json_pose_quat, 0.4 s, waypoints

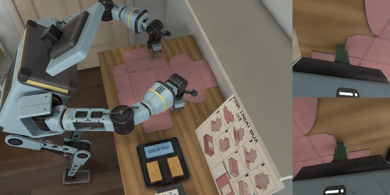R 672 -171 12, 0 -2 -100, 10 -99 2, 0. L 630 223 12, 1 0 -100, 10 -100 0, 0. Base. Camera 447 -999 1271, 6 59 -80, 99 -13 -3
{"right": {"position": [0.672, -0.171, 0.012], "rotation": [0.010, 0.999, 0.049, -0.003], "gripper": 0.000}, "left": {"position": [0.630, 0.223, 0.012], "rotation": [0.002, -0.999, -0.049, -0.005], "gripper": 0.000}, "base": [0.000, 0.000, 0.000]}

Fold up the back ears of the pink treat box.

{"right": {"position": [0.671, -0.163, 0.011], "rotation": [0.009, 0.999, 0.050, -0.004]}, "left": {"position": [0.632, 0.217, 0.012], "rotation": [-0.002, -0.999, -0.050, -0.005]}}
